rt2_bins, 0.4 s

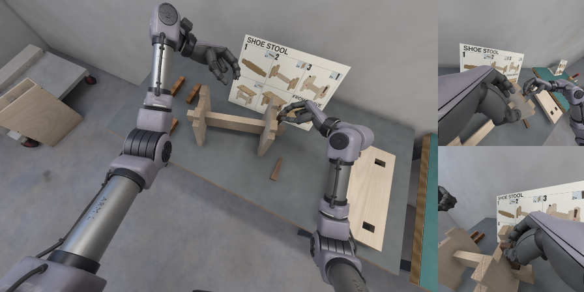R 578 -190 217, 7 80 -60, 100 -6 4, 6, tips 15 36 124, 21 57 125, 5 56 125, -12 44 55, -28 40 51. L 617 17 339, -63 -63 -46, -77 59 24, 36, tips 15 -21 124, 23 -72 125, 5 -72 125, -11 -40 66, -27 -37 60. Base. Camera 215 6 781, 36 4 -93, 11 -99 0

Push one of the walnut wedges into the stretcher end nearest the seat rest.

0 128 128 122 128 128 128 255 128 128 128 128 128 128 128 128 128 128 128 128 128 128 128 128 128 128 128 128 128 160 128 128 128 128 128 128 128 128 128 128 128 128 128 128 128 128 128 128
